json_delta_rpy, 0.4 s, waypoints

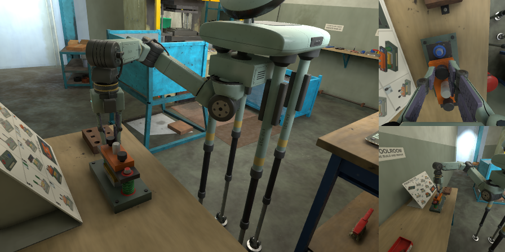R 676 -85 143, 0 0 -100, -93 36 0, 25. Base. Camera 1000 522 523, -67 -60 -44, -69 72 7

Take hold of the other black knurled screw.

{"arm": {"position": {"x": 0.0, "y": -0.1, "z": 0.0}, "rotation": {"roll": 0.0, "pitch": 0.0, "yaw": -0.3}, "grip": 0.29}}
